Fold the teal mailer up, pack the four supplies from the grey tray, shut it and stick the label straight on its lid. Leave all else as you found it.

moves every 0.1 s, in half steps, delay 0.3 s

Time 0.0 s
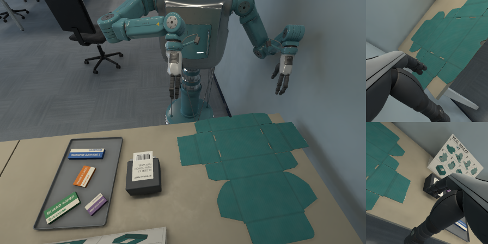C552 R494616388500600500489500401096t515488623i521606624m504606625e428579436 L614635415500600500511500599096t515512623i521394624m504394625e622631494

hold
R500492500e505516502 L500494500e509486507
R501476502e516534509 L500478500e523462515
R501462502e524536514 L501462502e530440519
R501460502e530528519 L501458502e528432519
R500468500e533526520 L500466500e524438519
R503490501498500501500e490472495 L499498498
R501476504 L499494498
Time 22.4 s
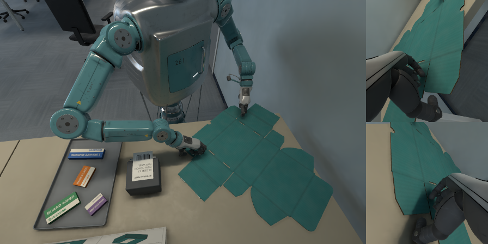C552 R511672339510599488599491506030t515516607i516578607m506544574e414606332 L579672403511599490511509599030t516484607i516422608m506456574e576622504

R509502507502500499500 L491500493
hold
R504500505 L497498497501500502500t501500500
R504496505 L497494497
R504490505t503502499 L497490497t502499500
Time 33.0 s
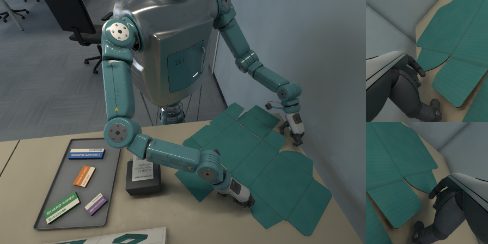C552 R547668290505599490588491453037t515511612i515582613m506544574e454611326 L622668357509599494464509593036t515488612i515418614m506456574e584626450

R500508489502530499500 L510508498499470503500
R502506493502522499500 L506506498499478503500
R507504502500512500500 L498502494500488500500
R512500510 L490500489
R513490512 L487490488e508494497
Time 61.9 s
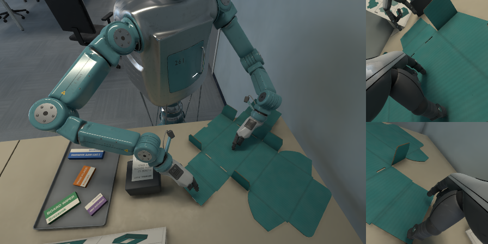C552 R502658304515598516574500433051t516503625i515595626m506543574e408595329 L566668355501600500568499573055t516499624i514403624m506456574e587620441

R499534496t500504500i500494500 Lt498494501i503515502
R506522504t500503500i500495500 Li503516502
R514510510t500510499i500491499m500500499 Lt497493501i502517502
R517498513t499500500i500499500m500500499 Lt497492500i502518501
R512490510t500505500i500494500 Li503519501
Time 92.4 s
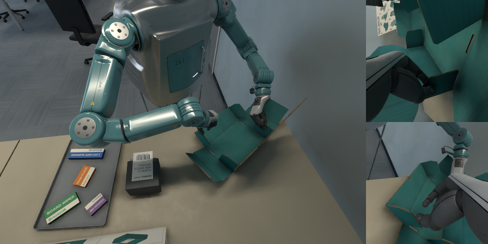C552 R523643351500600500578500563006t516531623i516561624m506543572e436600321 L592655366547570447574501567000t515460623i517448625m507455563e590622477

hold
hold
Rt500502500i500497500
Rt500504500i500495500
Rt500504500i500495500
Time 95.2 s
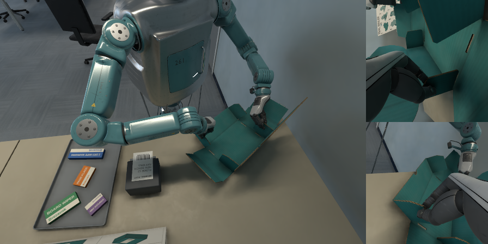C552 R523651351500600500578500563000t516538624i517550625m506543566e435603322 L592655366547570447574501567000t515460623i517448625m507455563e590622477

R526512467
R526518467
R525522470
R523528470
R522532473
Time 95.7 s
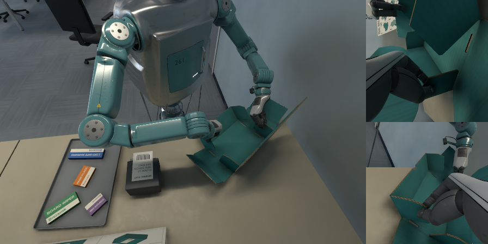C552 R529651345500600500578500563000t516538624i517549625m506544563e441604322 L592655366548570447574501567000t515460623i517448625m507455563e590622477

R518536474
R514538480
R507528489
hold
R497512499
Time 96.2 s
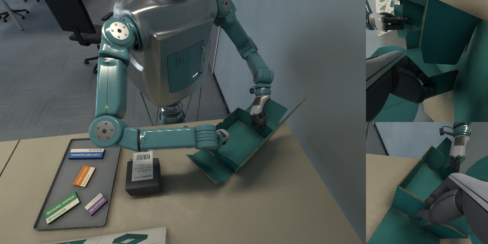C552 R535655338500600500578500563000t515538624i517549625m506544563e448605322 L592655366547570447574501567000t515460623i517448625m507455563e590622477

hold
hold
R496508501 L501514504492498490500
L498518505482496479500
L496520508477496477500
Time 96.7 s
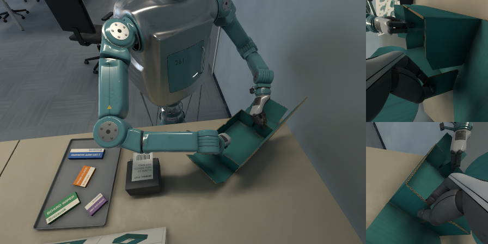C552 R537658336500600500578500563000t515538624i517549625m506544563e449606323 L592655366547570447574501567000t515460623i517448625m507455563e590622477

Ri505477488m500501499 L496520508477498477500
L498520505476496475500
L498522505478496474500
L498520505482496479500
L501518504488494485500
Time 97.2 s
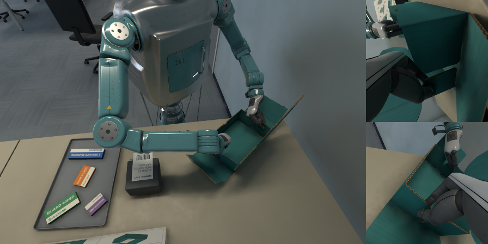C552 R537658336500600500578500563000t515538624i517549625m506545563e449606323 L592656367558551437573501568000t515460623i517448625m507455563e582627483

Rt504526488 L503518503491494488500
Rt503520492i503482492 L499520504494494489500
Rt501507498i501494498 Lt502477490i504523489
Rt500499500i500501500
Rt500498500 L502520506
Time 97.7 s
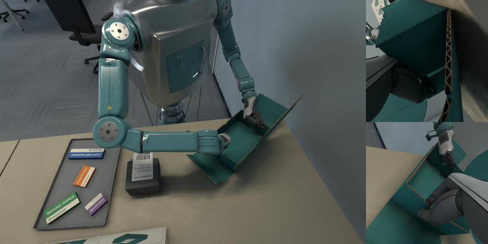C552 R537658336500600500578500563000t515538624i517550625m506545562e449606323 L591655366567531433571502571000t516460624i517448625m507455563e571633486

Rt500498500i500501500
Rt500498500i499502500
Rt500495500i499507500m500500502
Rt500490500i498516499m500497504
Ri499515499m500499504
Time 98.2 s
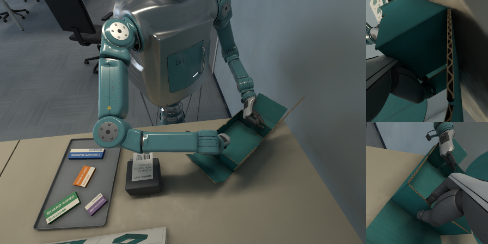C552 R536659336500600500578500563000t515536624i517552626m506545562e449607323 L591656366568531434570501572000t515461624i517449625m507455563e570634486

Rt500495500i499510500m500499507
Rm500500505
Rm500500503
Ri500499500m500500502
Rm500500502
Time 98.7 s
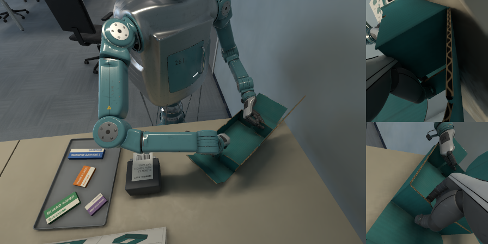C552 R536659336500600500578500563014t514526624i515567625m506544567e449607323 L591656367568531434570501572000t515461624i517449625m507455563e570634486

R500498500t500497500i500502500
R500480500t500491500i500508500m500500502
R501456497t501487500i500512500m500500502
R498434488i500510500m500500502e496466482
R494422477500498500500
R486420462t500497500
R477430453501502502500
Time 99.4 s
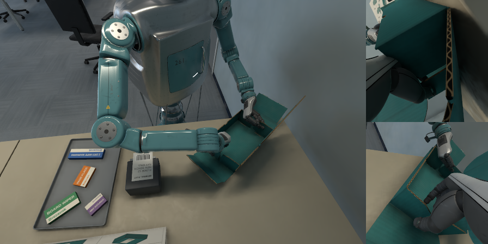C552 R536654336500600500578500563025t515519624i515575625m506543573e448605322 L591656367568531434570501572000t515461624i517449625m507455563e570634486

R458452443501510502500
R439476439499518503500
R424494438499522503500
R422498437499524503500
R421500435498526505500
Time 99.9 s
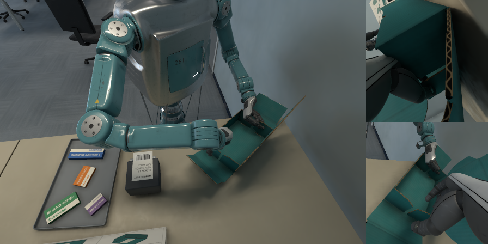C552 R530636325500600500579500561034t515513624i515580625m506543574e443595318 L591656367568531434570501572000t515461624i517449625m507455563e570634486

R422500439498526505500
R435500451499522503500
R455500463499516503500
R477502478
hold
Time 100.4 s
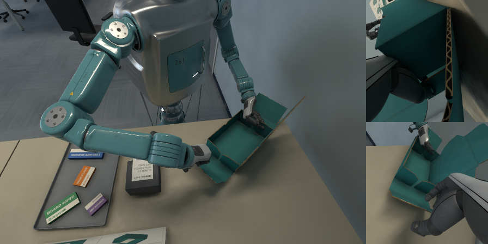C552 R509635308496600499591504541034t515513624i515580625m506543574e423589320 L591656367568531434570501572000t515461624i517449625m507455563e570634486

R500500500
hold
R502502499
R502516499500502500500e498498501 L500520506498498494500
R502534499501504497500e494502502 L501518508499496496500
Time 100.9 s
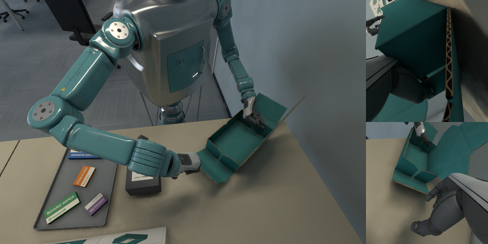C552 R502635303495600498594505534034t515513624i515580625m506543574e418587321 L591656367568531434570501572000t515461624i517449625m507455563e570634486

R502554499502506495500 L501518508499496498500
R502570499502506493500 L500516506501498497500
R502560499500506494500 L501516504501500497500
R500542500 L503514501502500499500
R500522500501502497500
